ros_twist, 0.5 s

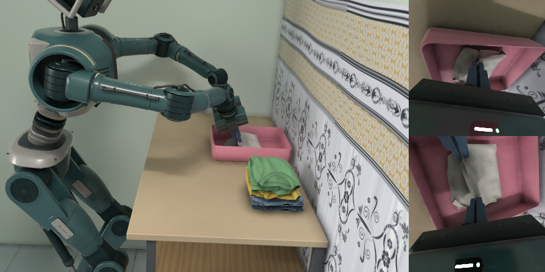R 585 72 63, 37 28 -89, 93 -5 36, 2. L 584 175 62, 35 -21 -91, 93 -5 37, 3. Base. Camera 341 -1385 646, 8 93 -37, 100 -6 6

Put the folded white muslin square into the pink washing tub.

right_twist: {linear: {x: -0.027, y: 0.001, z: -0.018}, angular: {x: 0.01, y: 0.05, z: 0.01}}
right_gripper: {position: 0.000}
left_twist: {linear: {x: -0.023, y: 0.002, z: -0.020}, angular: {x: 0.00, y: 0.06, z: 0.00}}
left_gripper: {position: 0.005}
cmd_vel: {linear: {x: 0.000, y: 0.000}, angular: {z: 0.000}}
